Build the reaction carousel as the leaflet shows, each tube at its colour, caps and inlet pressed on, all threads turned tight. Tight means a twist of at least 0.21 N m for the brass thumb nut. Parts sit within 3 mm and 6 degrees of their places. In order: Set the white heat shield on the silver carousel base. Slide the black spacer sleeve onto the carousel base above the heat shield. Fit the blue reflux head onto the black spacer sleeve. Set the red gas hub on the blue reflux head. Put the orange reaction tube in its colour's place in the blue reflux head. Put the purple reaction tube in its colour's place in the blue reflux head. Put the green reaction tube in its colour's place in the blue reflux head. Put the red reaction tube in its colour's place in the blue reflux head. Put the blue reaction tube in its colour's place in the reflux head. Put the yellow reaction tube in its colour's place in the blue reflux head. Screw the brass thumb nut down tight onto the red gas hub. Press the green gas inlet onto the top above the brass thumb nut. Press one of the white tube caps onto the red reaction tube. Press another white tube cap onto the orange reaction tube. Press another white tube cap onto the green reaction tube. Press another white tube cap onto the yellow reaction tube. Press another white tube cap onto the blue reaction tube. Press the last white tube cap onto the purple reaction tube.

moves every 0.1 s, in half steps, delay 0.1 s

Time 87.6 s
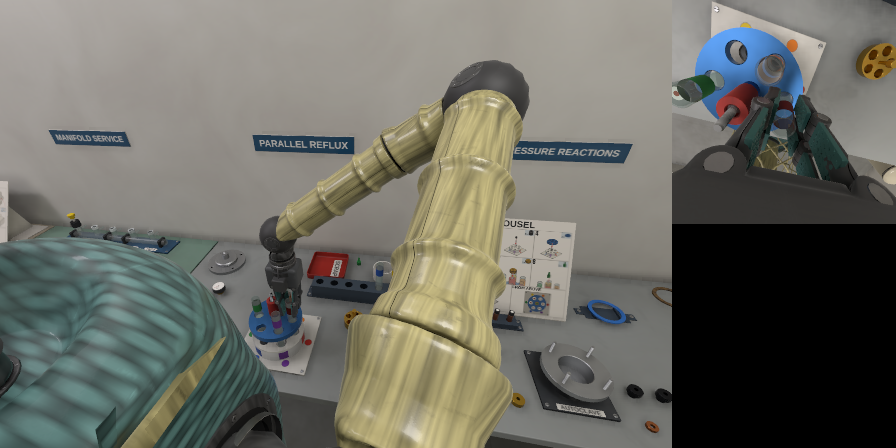C534 R461661396500600500598500480020e551529367

R500504500
hold
hold
R500500500500500500513
hold
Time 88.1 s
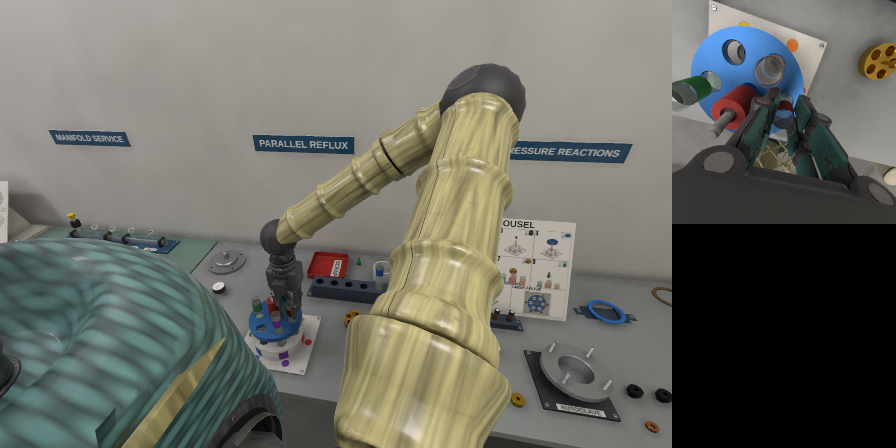C534 R461661396500600500598500480022e551530368

hold
hold
R498486499
R498462499
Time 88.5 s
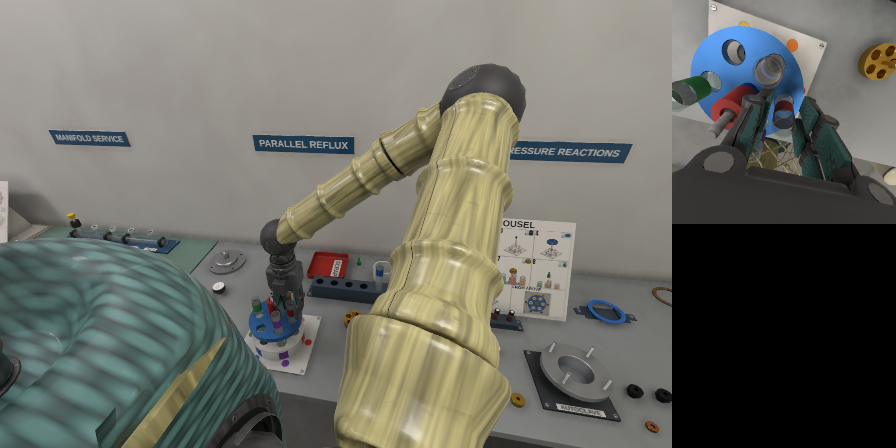C534 R461660396500600500598500480033e551529367

R506434505e519468474
R519414514e536460462
R542418527e549464454
R568438543e559480454
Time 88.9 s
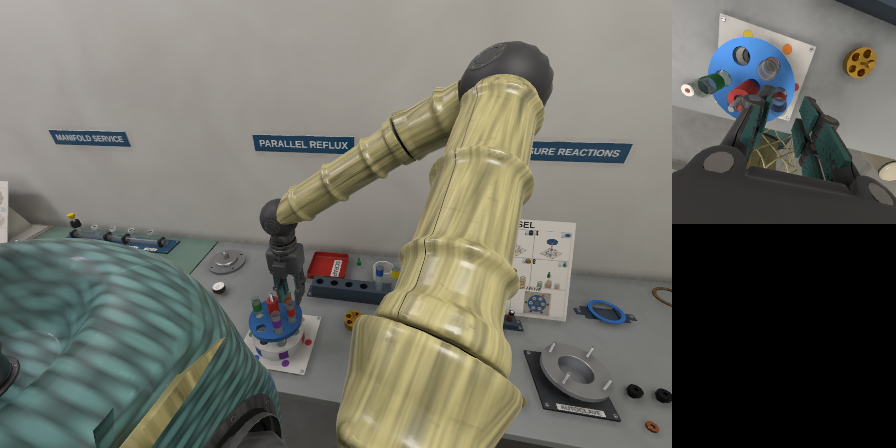C534 R465644399500600501598500480033e558521360

R586466555498500499504e563502460
R594486561e561514466
R594502561
R594510558
